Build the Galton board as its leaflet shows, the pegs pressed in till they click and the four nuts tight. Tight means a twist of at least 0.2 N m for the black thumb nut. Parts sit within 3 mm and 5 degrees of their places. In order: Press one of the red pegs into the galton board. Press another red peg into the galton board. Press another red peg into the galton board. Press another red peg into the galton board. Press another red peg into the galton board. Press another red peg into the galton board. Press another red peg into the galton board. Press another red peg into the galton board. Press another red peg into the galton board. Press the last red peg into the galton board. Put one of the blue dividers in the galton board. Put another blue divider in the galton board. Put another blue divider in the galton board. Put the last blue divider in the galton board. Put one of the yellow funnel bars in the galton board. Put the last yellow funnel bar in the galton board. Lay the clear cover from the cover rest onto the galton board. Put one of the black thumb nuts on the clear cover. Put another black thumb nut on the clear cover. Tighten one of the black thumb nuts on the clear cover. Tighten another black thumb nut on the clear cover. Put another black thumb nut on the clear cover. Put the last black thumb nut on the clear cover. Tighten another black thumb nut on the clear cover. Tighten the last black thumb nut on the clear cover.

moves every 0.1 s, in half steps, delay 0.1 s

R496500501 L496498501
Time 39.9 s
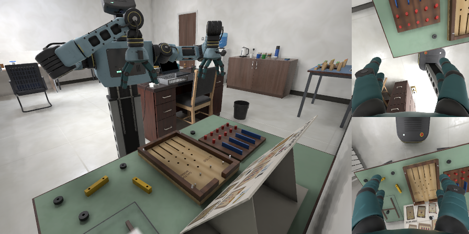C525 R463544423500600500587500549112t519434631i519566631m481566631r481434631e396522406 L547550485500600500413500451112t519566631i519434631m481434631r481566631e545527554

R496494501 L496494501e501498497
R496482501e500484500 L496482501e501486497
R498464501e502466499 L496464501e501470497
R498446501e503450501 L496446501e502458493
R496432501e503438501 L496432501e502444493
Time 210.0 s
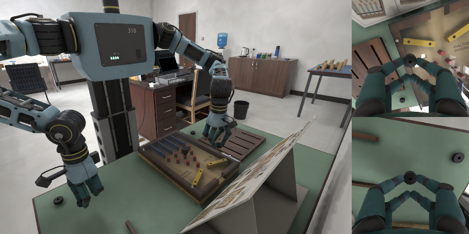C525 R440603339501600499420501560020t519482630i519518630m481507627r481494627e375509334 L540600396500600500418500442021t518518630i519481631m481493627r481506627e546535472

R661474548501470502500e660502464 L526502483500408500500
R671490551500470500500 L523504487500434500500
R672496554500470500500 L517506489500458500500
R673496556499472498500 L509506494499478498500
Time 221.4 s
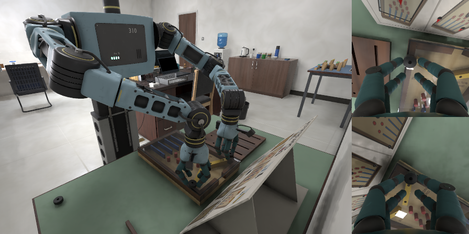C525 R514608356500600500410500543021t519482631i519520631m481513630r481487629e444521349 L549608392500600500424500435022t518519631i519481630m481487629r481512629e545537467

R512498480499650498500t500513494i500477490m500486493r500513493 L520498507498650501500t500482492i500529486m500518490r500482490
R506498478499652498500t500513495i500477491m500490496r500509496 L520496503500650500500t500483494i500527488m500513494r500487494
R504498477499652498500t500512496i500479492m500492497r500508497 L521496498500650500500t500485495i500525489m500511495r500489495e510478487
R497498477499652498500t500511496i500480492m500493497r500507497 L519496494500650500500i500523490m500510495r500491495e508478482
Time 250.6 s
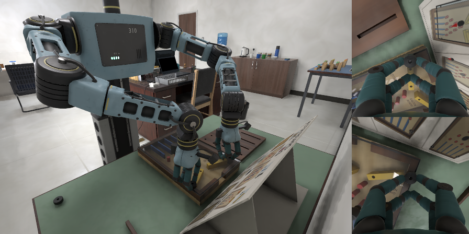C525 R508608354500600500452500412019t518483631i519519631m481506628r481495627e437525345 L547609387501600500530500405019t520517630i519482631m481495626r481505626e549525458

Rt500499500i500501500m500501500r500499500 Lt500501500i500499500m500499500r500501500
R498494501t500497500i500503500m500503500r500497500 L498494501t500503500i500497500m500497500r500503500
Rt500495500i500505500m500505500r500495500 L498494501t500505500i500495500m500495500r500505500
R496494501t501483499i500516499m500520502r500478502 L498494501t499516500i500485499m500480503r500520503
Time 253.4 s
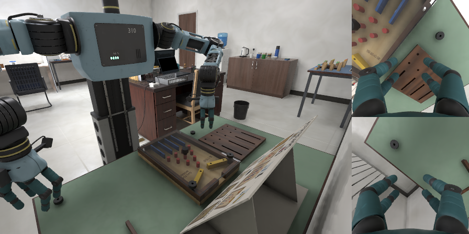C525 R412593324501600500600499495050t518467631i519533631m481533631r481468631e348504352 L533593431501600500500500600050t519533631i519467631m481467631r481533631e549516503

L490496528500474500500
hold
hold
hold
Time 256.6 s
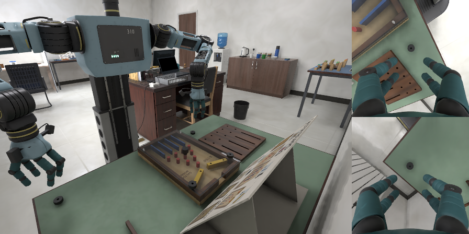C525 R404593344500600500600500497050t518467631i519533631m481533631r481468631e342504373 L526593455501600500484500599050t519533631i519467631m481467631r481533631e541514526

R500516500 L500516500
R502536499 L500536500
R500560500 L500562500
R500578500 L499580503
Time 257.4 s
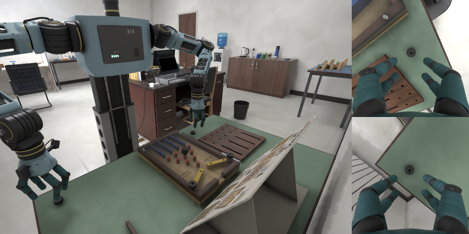C525 R404609343500600500600500498050t518467631i519533631m481533631r481467631e349507365 L526609455500600500484500599050t519533631i519467631m481467631r481533631e541522522

R499530503 L499532503
hold
hold
R499500503
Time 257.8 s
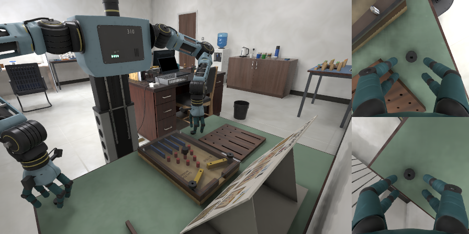C525 R404615344500600500600500498050t518467631i519533631m481533631r481467631e351508364 L526615455501600500484500599050t519533631i519467631m481467631r481533631e541524521

L499500503
hold
R498502501t500506500i500494500m500494499r500506500 L499502503t500494500i500506500m500506500r500494500
R496512501t500512500i500488500m500488499r500512500 L500512504501500502500t500488500i500512500m500512500r500488500
R496524500t500512500i500488500m500488500 L500524506t500488500i500512500m500512500r500488500
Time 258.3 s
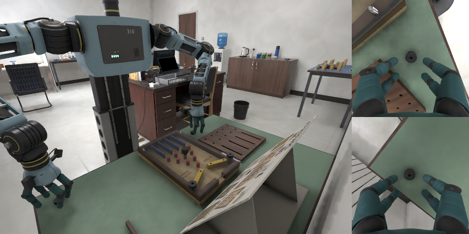C525 R404615344500600500600500498041t518472631i519529631m481529631r481472631e351509364 L526615455500600500484500599041t519528631i519471631m481471631r481529631e541524521

R496528500t500511500i500488500m500488500r500512500 L500530506t500488500i500512500m500512500r500488500
R496526501t500501500i500497500m500498500r500502500 L500530504t500499499i500503499m500503499r500497499
R499518503t500505499i500492498m500493498r500508498 L499522503t500495499i500509498m500509498r500492498
R499510503t500501500i500498500m500498500r500501500 Lt500499500i500502500m500502500r500499500
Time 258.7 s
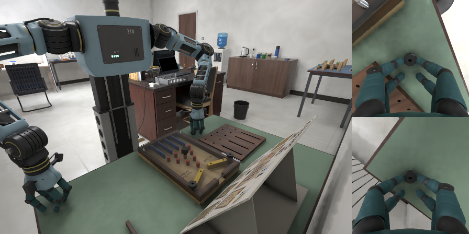C525 R404619344500600500600500498025t518479631i519520631m481520631r481481631e353510363 L526620456500600501484499599025t519520630i519480631m481481631r481519630e541526520

Rt500506499i500492498m500492498r500507498 Lt500495500i500507499m500507499r500494499
Rt500509497i500486495m500488496r500511496 Lt500492498i500511497m500509497r500491497
Rt500511496i500483494m500486495r500514495 Lt500491497i500513495m500510496r500489496
Li500514495m500509496r500491497
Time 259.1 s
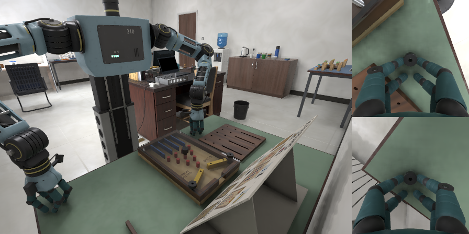C525 R404620344500600500600500498021t518481630i519519631m481509628r481491627e354510362 L526620456500600500484500599020t519518630i519481631m481490628r481511628e541526520

Rt500511497i500483494 Lt500492497i500514495r500494498
Rt500510497
Lt500491497i500515495m500503499
R498498501 L501498502500498500500
R498484501500496500500 L501486502500496500500
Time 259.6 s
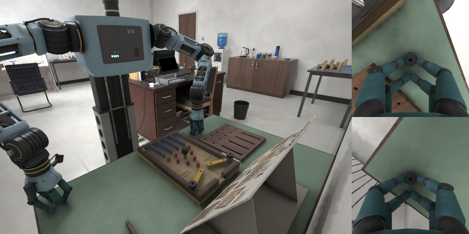C525 R404620344500600500600500498021t518482630i519519631m481506627r481493627e353510362 L526620456500600500484500599019t519517630i519482630m481494627r481507627e541526520

R498468501500490500500 L501470502500488500500
R501448502500470500500 L498458501499472498500t500493498i500512496m500501500r500499500
R501436504500450500500 L496452501500454500500t500496499i500507498m500496502r500504502
R503420507500424500500 L499448503500434500500t500497499i500506498m500495502r500505502
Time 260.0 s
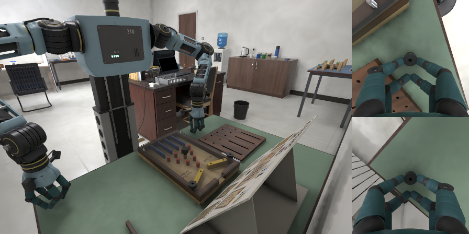C525 R404613344500600500599500511021t518482630i519519631m481506627r481493627e350508365 L526615456500600500472500596020t519518630i519482631m481493627r481508628e541524521

R510412515500404500500 L499442503500418500500t500496499i500508498m500497501r500503501
R530422538500386500500 L496436500500410500500t500494498i500510496m500500499r500500499
R552444561500378500500 L488436498500406500500i500511496m500503498r500497498e503478512
R569468580500372500500 L476444494500406500500t500492497i500513495m500505498r500495498e503486503
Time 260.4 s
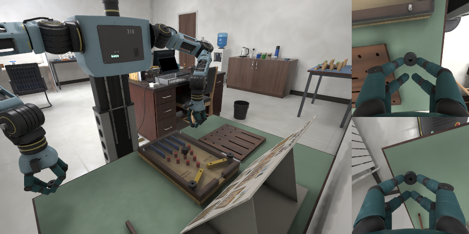C525 R407601348500600500578500562021t518482630i519519631m481506627r481493627e346505368 L525605456500600500432500573020t519518630i519482630m481491628r481510628e541521524

R577484592500370500500 L463456489500404500500t500491497i500514495m500505498r500495498e503498492
R581494595500370500500 L450472483500404500500t500490497e503514481
R580498598500372500500e567518452 L441484481500404500500t500489496i500516494m500505498r500495498
R580498598500372500500 L436494480500404500500
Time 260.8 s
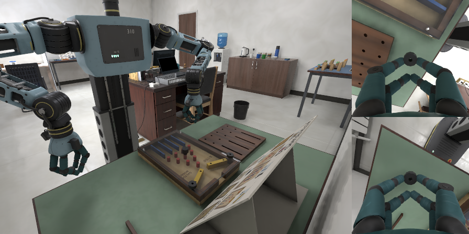C525 R420600362500600500518500598021t518482630i519519631m481506627r481493627e353508362 L519600453500600500404500529019t519517630i519482630m481494627r481507627e541522522

R580498598500372500500 L436498480500404500500t500490497
R580498598500372500500 L436500480500404500500
R580498599502372499500 L436498480500406500500
R580498599502372499500 L440498483498414501500
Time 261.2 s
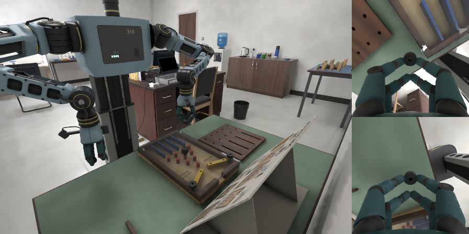C525 R433600377500600500450500587021t518482630i519519631m481506627r481493627e368511354 L508600450500600501403500478019t519517630i519482630m481494627r481507627e541528517

R580498598502372499500e636516470 L447500485498424501500
R580498598500370500500 L456502487498444501500
R580498598500372500500 L466506490500462500500
R576500595500374500500 L478504494
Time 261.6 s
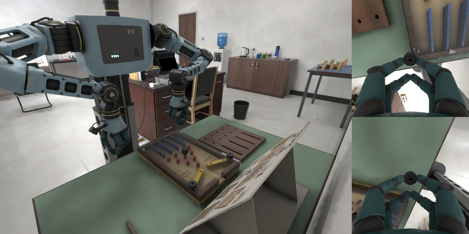C525 R446600393499600500406499533021t518482630i519519631m481506627r481493627e391514350 L501600447500600500416500445019t519517630i519482630m481494627r481507627e539534513

R575500591502382499500 Lt500491498i500514496m500502500r500498500
R565498582502394499500 L494500500t500495499i500509498m500497502r500503502
R555498568501412497500 Lt500496499i500507498m500496502r500504502
R541500555501436497500 Lm500496502r500504502
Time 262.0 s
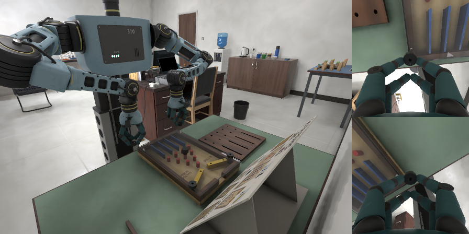C525 R457600406499600500404499473021t518482630i519519631m481506627r481493627e411515353 L500600447500600500418500442020t519517631i519481631m481492628r481509628e538535512

R531502539501460497500 Lt500497499i500507498m500496501r500504501
R519502525 Li500506498
hold
hold
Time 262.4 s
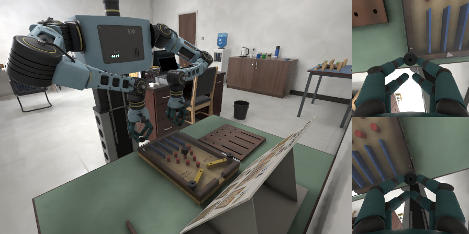C525 R461600411500600500410500457021t518482630i519519631m481506627r481493627e418516355 L500600447500600500418500442021t519518631i519481631m481489629r481512629e538535512

Lt500496499i500507498
Lm500501500r500499500
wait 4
R496500500 L497500499
hold
hold
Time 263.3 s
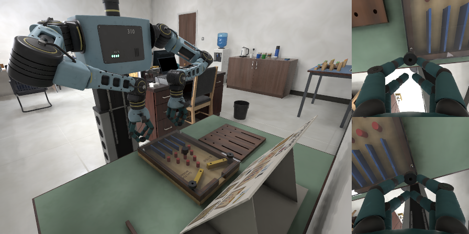C525 R461600411500600500410500457021t518482630i519519631m481506627r481493627e418516355 L500600447500600500418500442021t519518631i519481631m481489629r481511629e538535512

R497500499
hold
hold
R504512488 L500512494
R507524476 L504524488
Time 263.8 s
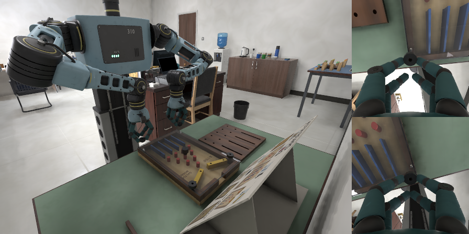C525 R461600410500600500410500457021t518482630i519519631m481506627r481493627e418516355 L500601447500600500418500442021t519518631i519481631m481489629r481511629e538536512

R506530476 L504530488
R502528484 L503528492499498498500
R500522496 L499522496
R500516500 L497516499
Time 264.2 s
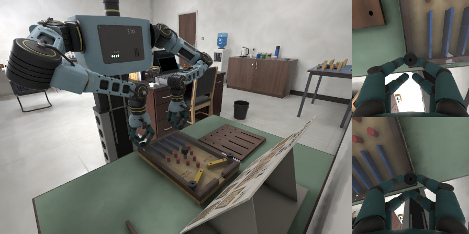C525 R462605407500600500410500457021t518482630i519519631m481506627r481493627e417517355 L500605445500600500419500442021t519518631i519481631m481489629r481511629e537538510

R500514500 L498512501
R498512501 L498512501
R498510501 L498510501e502498495
R499508503500506500500 L501508502500508500500
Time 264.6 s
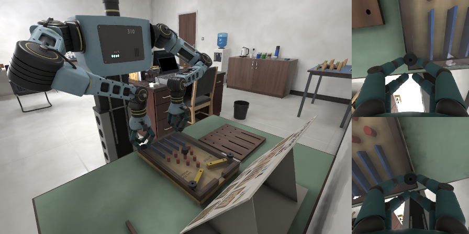C525 R462607407500600500410500457021t518482630i519519631m481506627r481493627e417519356 L500608445500600500419500442020t519517631i519481631m481489629r481511629e537538510

R505504502500546500500 L509504505500550500500
R514502503499594498500 L516502509500596500500
R520502501499632498500 L524502507500634500500
R523502497499648498500 L529500503500652500500t500495498i500508497
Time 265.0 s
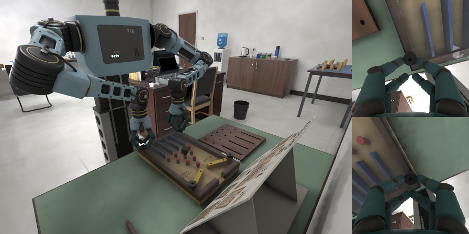C525 R464608408500600500400500494021t518482630i519519631m481506627r481493627e416522356 L502608446500600500403500477020t519517631i519481631m481489629r481511629e539535510

R523502493500654500500e487538510 L531500496502658499500i500509497m500502499r500498499e522466489
R521502487500658500500e487536510 L528500489502660499500t500494498i500511497m500503499r500497499e521468483
R519500484499658498500 L526500483502660499500t500493498i500513496m500505498r500495498e518472476
R515500479499658498500 L521500477500660500500t500491497i500515495m500506497r500493497e516476474
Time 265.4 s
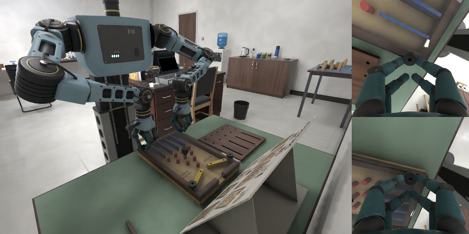C525 R468608406499600500430500571021t518482630i519519631m481506627r481493627e414528358 L507608445500600500419501559019t519517630i519482631m481492628r481509628e542530509

R510500477499658498500 L515500473501660502500r500495498e515478466
R505500474501658497500 L509500468500662500500t500492497i500513496m500503499r500497499
R499500475499658498500 L502500467502662499500m500501500r500499500
R494500474499658498500 L496500467502662499500i500512496
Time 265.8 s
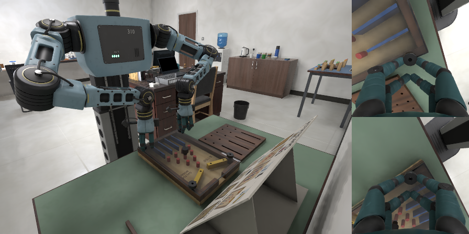C525 R469608403499600500508500600021t518482630i519519631m481506627r481493627e409534359 L510608441500600499494501600019t519517630i519482631m481493627r481507628e544527504

R489500477499658498500 L487498468502660499500t500493497
R483500479499658498500 L480500471500660500500i500511496r500499499e507484448
R481500484499658498500 L475500475500660500500
R478500487499658498500 L471500481500662500500i500512496m500502499r500498499
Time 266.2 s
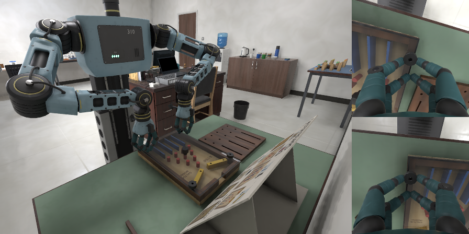C525 R467608399500600500581500559021t518482630i519519631m481506627r481493627e402539361 L508608436500600499573500569019t519517630i519482631m481493628r481507628e545525496

R476502493499658498500e459528516 L468498489502662499500t500490497i500514495m500504498r500496498
R473502498499658498500 L465500494502660499500i500515495m500505498r500495498
R474500504500658500500 L464500501502660499500t500489497
R476500510500658500500 L467500509500660500500
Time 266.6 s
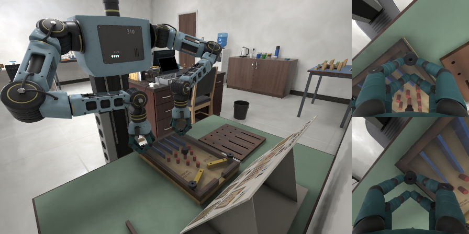C525 R463608399500600500597500477021t518481630i519518631m481506627r481493627e396544364 L503608434500600500599500488018t518517630i519483631m481494627r481507627e546522489

R478500515500658500500 L470498516500660500500e503472469
R481502518500658500500 L474500521500660500500t500491497i500513495m500503499r500497499e503468471
R487502520500658500500 L478500526500660500500t500492497i500512496m500501499r500499499e504464473
R490500523500658500500 L484500530502660499500i500511496
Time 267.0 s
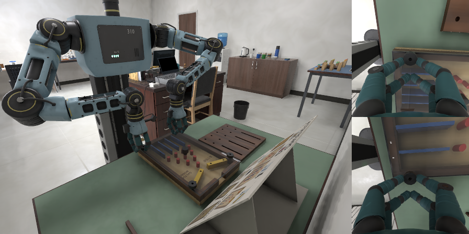C525 R460608401500600500545500411021t518481630i519518631m481506627r481493627e391550369 L499608437500600500554500416018t519517631i519482631m481494627r481507627e546518485

R497500525500658500500e488544550 L493500531502660499500t500493498i500510497m500500499r500500499
R501502525500650500500e493542552 L497500531502652499500m500499500r500500501
R503502518498610501500 L500500522500610500500i500511496m500501500r500499500
R500502511498564501500 L501500513500564500500t500492497i500513495r500498499
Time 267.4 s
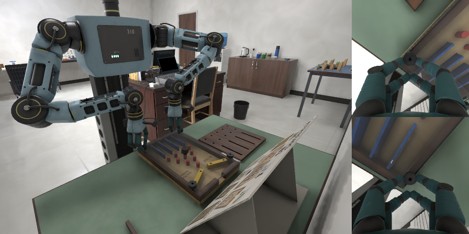C525 R460608404500600500468500405021t518481630i519518631m481506627r481493627e389557377 L498608441500600500476500403019t519516630i519482631m481493627r481508628e547512483

R500500506
R499500503 Lt500495498i499510497m500499500r500501500
Lt500496499i499508498m500498501r500503501
Lt500495498i499510497m500499500r500501501
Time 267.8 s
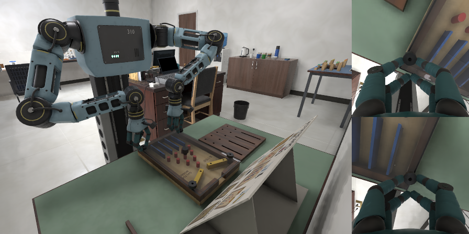C525 R460608405500600500457500410021t518481630i519518631m481506627r481493627e389558379 L498608442500600500465500406019t519516630i519481631m481492628r481509628e547511482

Rt500508498i500488496m500497499r500502499 Lt500496499i500509497m500501500r500499500
R498500501500496500500t500503500i500496499m500499500r500501500 L499500498500498500500t500498499i500503499
R497500499500486500500t500499500i500501500m500501500r500499500 L499500498500486500500t500501500i500499500m500499500r500500499
R497500493500446500500t500497500i500503500m500503500r500497500 L498500490500448500500t500503500i500497500m500497500r500503500
R496502484500404500500t500495500i500505500m500505500r500495500 L497500482500406500500t500505500i500495500m500494500r500506500
R498500479500370500500t500491500i500508500m500514503r500486503 L499498475500374500500t500511500i500491499m500485502r500514502
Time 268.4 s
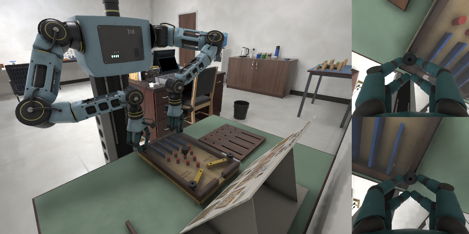C525 R460608404500600500470500404025t518479631i519521631m481508627r481492627e389556376 L498608441500600500479500402024t519518630i519479631m481491628r481509627e547513483

R500498478500354500500t500495500i500506500m500515503r500485503e514454447 L502498473500358500500t500508501i500494500m500485503r500514503
R504498477500350500500m500514503r500486503e520450447 L509498475500354500500i500497500m500487503r500512503
R508498477501348502500i500501500m500509502r500491502 L515500477498352501500r500508502
R514498481501346502500 L520500481497350499500m500496501
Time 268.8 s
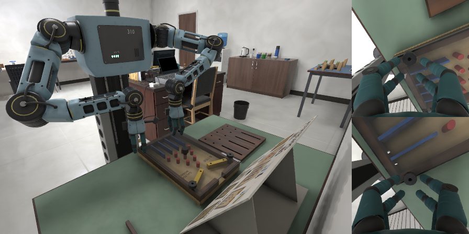C525 R460608401500600499546499411038t518473631i519527631m481523630r481477630e391549368 L499608437500600501551501414039t519527631i519473631m481476631r481523630e546518485

R517498484501346502500m500503501r500497501 L525500486497350499500
R520498490500346500500 L527498492500350500500r500502500e498520527
R521498494500346500500 L527498498500350500500m500499500
R523498499500346500500 L527498502500350500500
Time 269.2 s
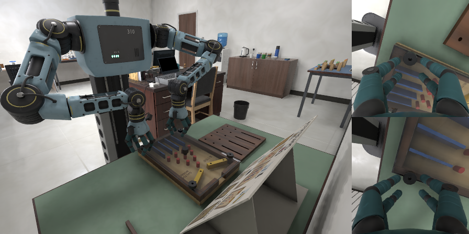C525 R463608398500600500597500475038t518473631i519527631m481526631r481474631e396543363 L503608434500600500598500479038t519527631i519473631m481474631r481526631e546522490

R523498504500346500500 L527500509499350498500
R521498509500346500500e547466483 L526500516499350498500
R519498514498346501500 L521500522499350498500
R516498517498348501500 L516498524497352499500e495512543
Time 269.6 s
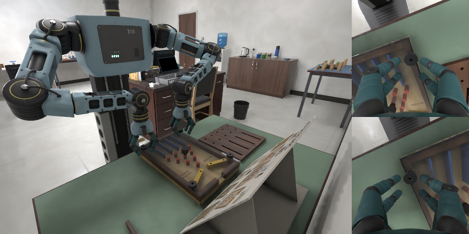C525 R467608399500600500583500556038t518473631i519527631m481527631r481473631e403538360 L507608435500600500582500558038t519527631i519473631m481473631r481527631e545525496

R511498522499348503500 L510498526497352499500e495510541
R507498523501346502500 L505498528498350501500e494510539
R503498523501346502500 L498500529500350500500
R499498524500346500500 L494500528500350500500
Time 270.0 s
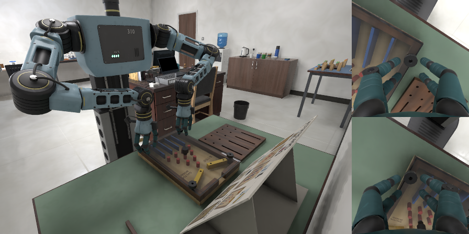C525 R469608402500600500513500599038t518473631i519527631m481527631r481473631e410533359 L509608439500600500514500599038t519527631i519473631m481473631r481527631e544527503

R492498523500346500500 L489500526500350500500
R487500522500346500500 L485500523499350498500
R482500520500346500500 L480500519500350500500e487520522
R479500517498348501500 L477500513499350498500e487522516
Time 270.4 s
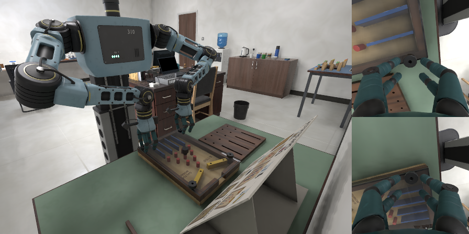C525 R468608406500600500435500576038t518473631i519527631m481527631r481473631e414528358 L508608443500600500437500578038t519527631i519473631m481473631r481527631e542531507

R477498511498348501500 L474498510500350500500e487522510
R474498506498346501500 L474498504499350498500e486526508
R475498501501346502500 L473498502500350500500e483528505
R474498495501346502500 L475500497499350498500e482532503
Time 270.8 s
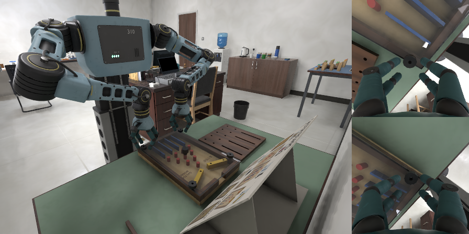C525 R465608407501600499400501502038t518473631i519527631m481527631r481473631e417522356 L504608445500600500400500507038t519527631i519473631m481473631r481527631e540534509

R476498493501354502500 L476500494500358500500
R482500492500394500500 L483500494499396498500
R488500496500438500500
hold
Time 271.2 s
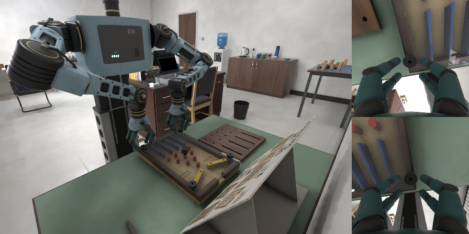C525 R462608406500600500424500435038t518473631i519527631m481527631r481473631e418516355 L501608444500600500420500440038t519527631i519473631m481473631r481527631e537539509

L497498499500492500500
hold
hold
R498498501498504501500t501505500i500494500m500494500r500506500 L498500501498502501500t500493500i500506500m500506500r500494500
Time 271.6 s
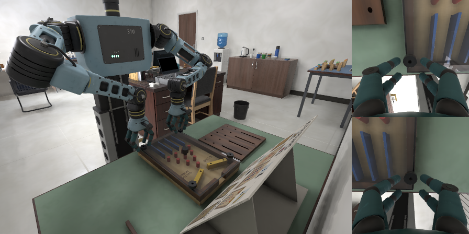C525 R461608406500600500428500430038t518473631i519527631m481527631r481473631e418516355 L501608443500600500424500435038t519527631i519473631m481473631r481527631e537539509

Rt501511500i500489500r500511500 L499500503497504499500t500497499i500504499m500504499r500497499
R499498503500506500500r500507500 L499500503499506498500t500489497i500516496m500516496r500485496
R501500504500514500500t500504500i500495500m500494500r500505500 L501500502500516500500t500495500i500505500m500505500r500496500
R507500506500552500500t500499500i500499500m500494500r500503500 L506498504500554500500i500503501m500503501r500497501
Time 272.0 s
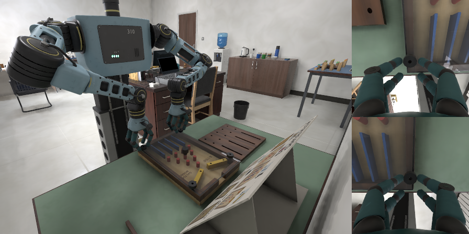C525 R461608407500600500427500432022t519481631i519520632m481521631r481481631e418516355 L501608444500600500422500437024t519520630i519480630m481482630r481519629e537539509

R514500507500596500500t500507498i500488496m500490497r500511497 L514498507500600500500t500503501i500497501m500500502r500499502
R518500508499630498500t500514495i500478491m500482492r500519492 L520500507500634500500m500501501e521466498
R521500505499648498500t500516494i500474489m500480490r500521490e490538508 L524500506500652500500t500492497i500513496m500511496r500490497e521464494
R522500500499654498500t500512495i500478491m500488494r500512494 L523500499500656500500t500482493i500526489m500523489r500479490e522464489
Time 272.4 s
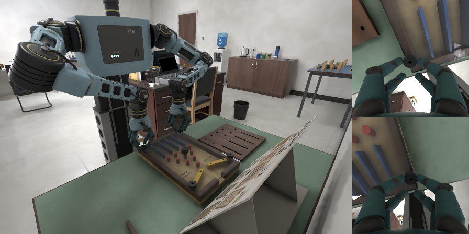C525 R463608407500600499403499475020t519483631i519519631m481508627r481493627e417522356 L503608444500600500401500484028t519521631i519478631m481483631r481517631e540534509

R522498496499656498500t500510497i500482493m500497499r500503499 L522498496500660500500t500477491i500532484m500529484r500472485
R522498491499656498500t500508497i500484494m500499500r500501500 L520498490502660499500t500482492i500528486m500519489r500481489
R518498486499654498500t500507498i500486495m500501501r500499501 L517498484502660499500t500483494i500526489m500512494r500487494
R515500483499654498500t500506498i500487496m500502501r500499501 L514498481500660500500t500485495i500524490m500510495r500490495
